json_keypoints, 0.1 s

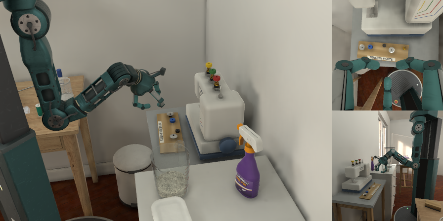R 411 -171 185, 38 -20 -90, -89 -34 -30, 41, tips 0 -29 136, 25 15 136, -25 15 136. Base. Camera -475 -979 909, 64 55 -53, 62 -78 -5
{"arm": {"points": [365.9, -147.2, 293.2, 438.8, -161.0, 194.0, 384.1, -181.6, 175.6], "thumb": [0.0, -28.7, 136.3], "index": [25.2, 14.5, 136.2], "middle": [-25.2, 14.6, 136.1]}, "base": [0.0, 0.0, 0.000]}

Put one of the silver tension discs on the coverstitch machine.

{"arm": {"points": [365.9, -147.3, 273.2, 439.0, -161.0, 174.0, 383.9, -181.7, 155.5], "thumb": [0.0, -28.2, 136.2], "index": [25.3, 14.9, 136.3], "middle": [-25.3, 14.9, 136.2]}, "base": [-0.2, 0.0, 0.000]}
